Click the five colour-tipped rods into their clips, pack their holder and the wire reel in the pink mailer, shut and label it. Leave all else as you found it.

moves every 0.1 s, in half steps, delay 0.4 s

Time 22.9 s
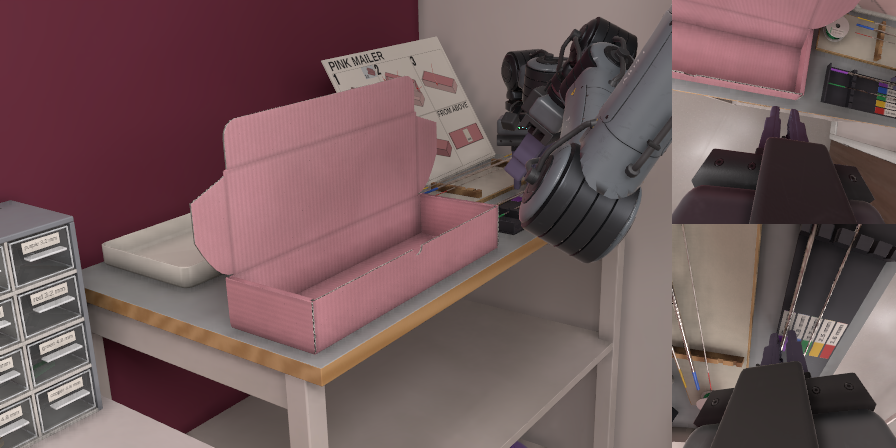C518 R581611630500600500596500471007e643563570 L560582549456583535563500577014e555563448

R502516498
R502486498
R500454502502502500510
R490442523502510504508
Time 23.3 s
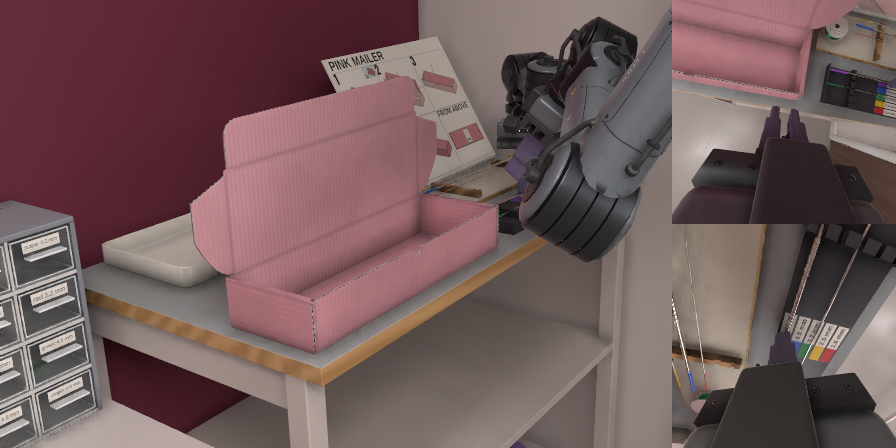C518 R581612630500600500596500473000e642563569 L560582549456583536563500577014e555563448

R480458544503520506500
R472480557503528506500
R468494563505532508500
R469498569505534508500
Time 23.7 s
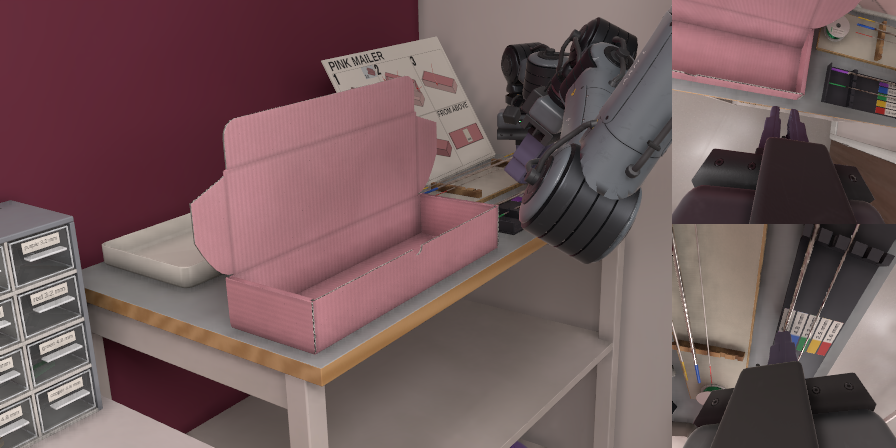C518 R581606631500600500596500471000e644563571 L560582549456583535563500577014e555563448

R469502569505534508500
R470512563507530507500
R475522551505526506500
R487518527502514504500
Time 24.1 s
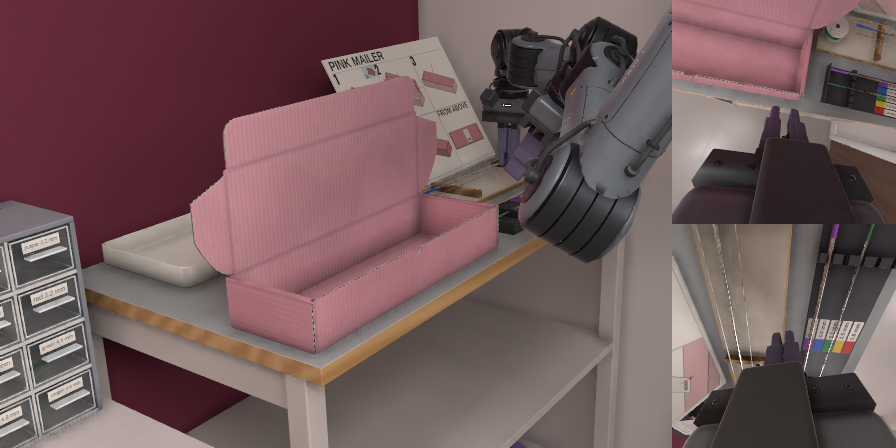C518 R574602646495600503586506449006e632553578 L560582549456583535563500578014e555563448

R497504510502504502500
hold
R500502500
hold
